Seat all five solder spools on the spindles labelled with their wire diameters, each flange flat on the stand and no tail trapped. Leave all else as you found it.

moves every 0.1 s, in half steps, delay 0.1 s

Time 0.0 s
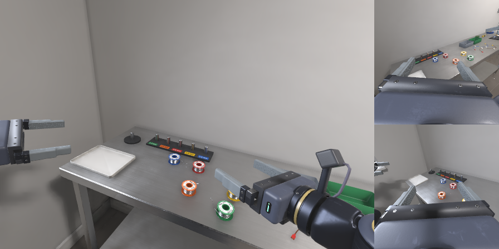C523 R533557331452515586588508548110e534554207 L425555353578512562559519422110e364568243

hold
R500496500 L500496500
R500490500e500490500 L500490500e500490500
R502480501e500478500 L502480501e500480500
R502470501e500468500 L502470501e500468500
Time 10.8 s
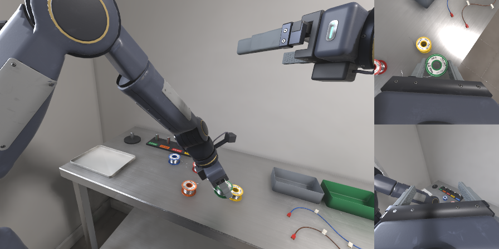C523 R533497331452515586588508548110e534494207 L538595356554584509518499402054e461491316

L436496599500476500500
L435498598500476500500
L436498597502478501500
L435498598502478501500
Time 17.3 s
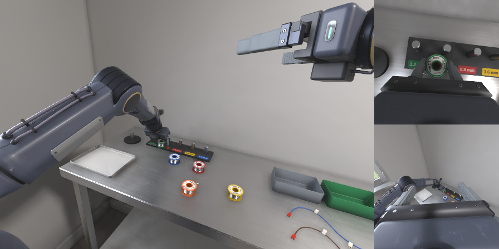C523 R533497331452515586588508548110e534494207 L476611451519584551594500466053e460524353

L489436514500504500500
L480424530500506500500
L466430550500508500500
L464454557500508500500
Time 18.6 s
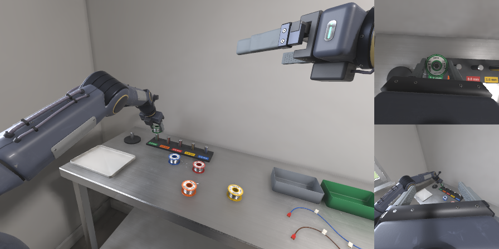C523 R533497331452515586588508548110e534494207 L468597465522584550591500460053e449527360

L502522497
L498520499
L497522498
L499526497
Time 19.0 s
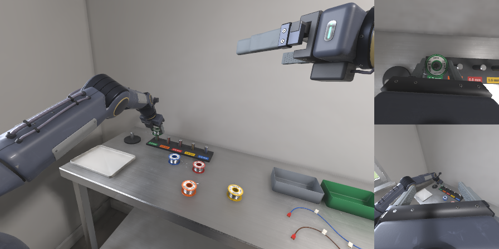C523 R533497331452515586588508548110e534494207 L469601465522584549591500460053e449530361

L499532497
L499538497
L498532499
L498520499500500500512
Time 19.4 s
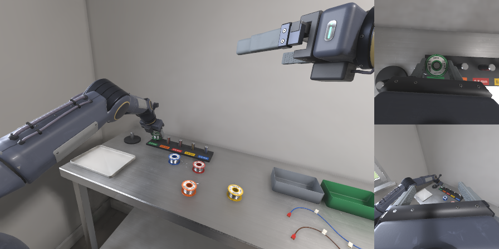C523 R533497331452515586588508548110e534494207 L468607465522584549592500460053e449533362

L498508499
hold
hold
hold
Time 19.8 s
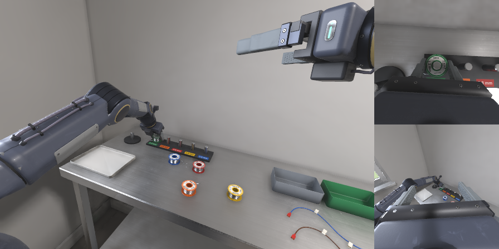C523 R533497331452515586588508548110e534494207 L468611465522584549591500460054e449535362

hold
hold
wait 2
L498484499
L499468497500500500519
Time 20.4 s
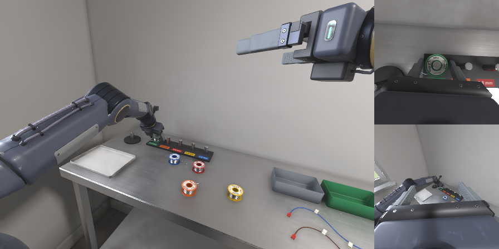C523 R533497331452515586588508548110e534494207 L469612465522584549591500460065e449535362

L502452492500502500500
L505446484500506500500
L514444462502512501500
L525450438503516499500e514422457
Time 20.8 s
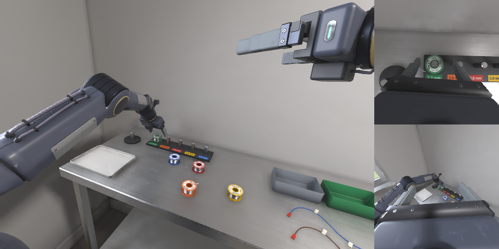C523 R533497331452515586588508548110e534494207 L469603463523584549591500458082e449529360

L536466416501518498500
L540484405501520498500
L541496399501520498500
L540500401500520500500
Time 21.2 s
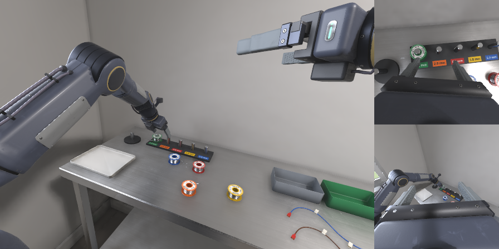C523 R533497331452515586588508548110e534494207 L477596445531583546583500445084e451512350

L540502401500522500500
L540502401501522498500
L540502401501520498500
L541500399500520500500
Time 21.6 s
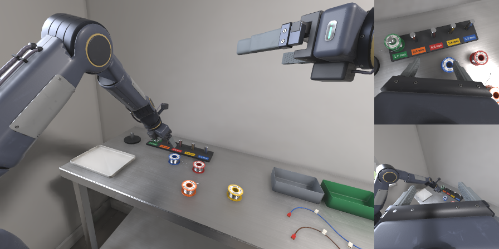C523 R533497331452515586588508548110e534494207 L485596426537583542575500434084e448500341

L541500399500520500500
L539502400499522497500
L539502400499522497500
L539502400501520498500
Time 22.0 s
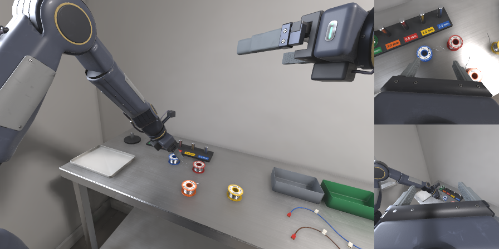C523 R533497331452515586588508548110e534494207 L495597402545582536563500422084e443492335

L540500401501520498500
L538502404501520498500
L533502413501518498500
L528500426500516500500
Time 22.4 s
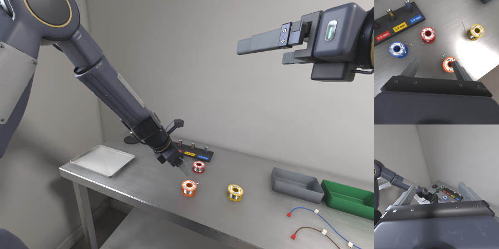C523 R533497331452515586588508548110e534494207 L504598381550581530551500414084e439488332

L518500450500512500500
L511500469
L503500488
hold
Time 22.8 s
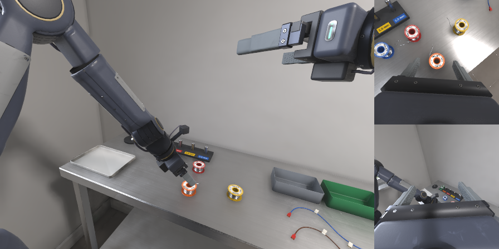C523 R533497331452515586588508548110e534494207 L508598372552581527545501411084e437487331

hold
L504508500
L511522504498502499500
L518538508
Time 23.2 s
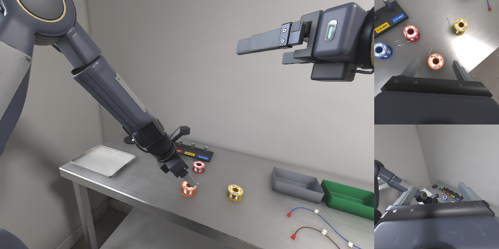C523 R533497331452515586588508548110e534494207 L509599372552581526545500411084e438488332

L521546508
L516546505
L508540502
L502532501
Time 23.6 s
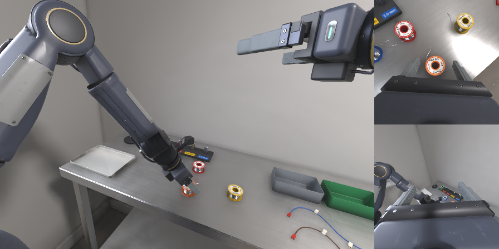C523 R533497331452515586588508548110e534494207 L513609374552581526544500410084e439496342

L500524500501500498460
L498514499501500498460
L497506498500500500460
hold
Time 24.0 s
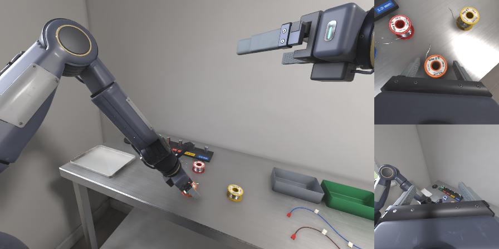C523 R533497331452515586588508548110e534494207 L513614374553581526544500410084e437502349

L498498499500500500460
L498498499500500500460
L498498499500500500460
L498498499500500500490
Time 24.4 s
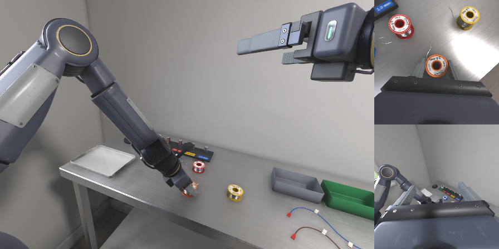C523 R533497331452515586588508548110e534494207 L513614374553581526544500410054e437502349

L498498499500500500490
L499498497500500500490
hold
hold
hold
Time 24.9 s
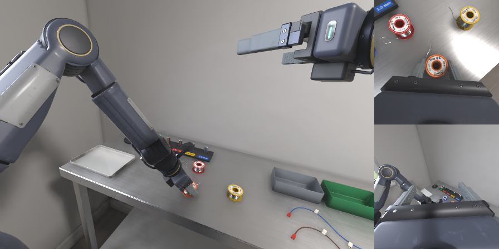C523 R533497331452515586588508548110e534494207 L513614374553581526544500410054e438502349

hold
hold
hold
L498498496
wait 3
L497484501
L496468507
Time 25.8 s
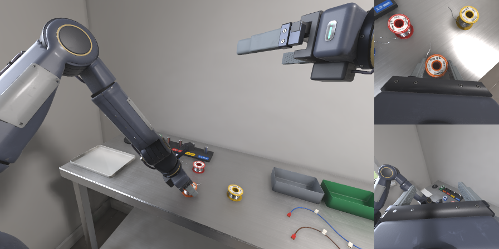C523 R533497331452515586588508548110e534494207 L513614374553581525544500410054e438502349

L489458526501498498500
L482454550
L474448571500496500500
L472442583
